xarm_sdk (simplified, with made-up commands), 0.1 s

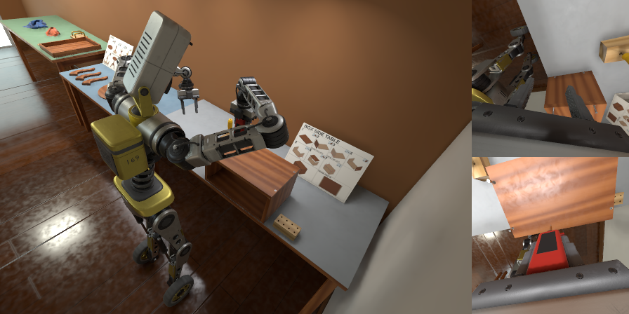R 387 -174 1162, 1 0 -100, 9 -100 0, 42. L 417 233 1041, -14 -32 -94, 91 -42 0, 60. Base. Camera -301 -732 1780, 58 48 -66, 70 -71 9
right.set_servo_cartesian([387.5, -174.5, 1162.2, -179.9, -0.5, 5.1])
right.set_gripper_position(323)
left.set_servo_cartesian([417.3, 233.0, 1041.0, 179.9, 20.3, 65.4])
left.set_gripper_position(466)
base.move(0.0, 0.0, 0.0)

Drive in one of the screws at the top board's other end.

right.set_servo_cartesian([384.5, -119.4, 1165.2, -179.9, -0.5, 4.6])
right.set_gripper_position(245)
left.set_servo_cartesian([417.2, 233.2, 1041.0, 179.8, 20.3, 65.4])
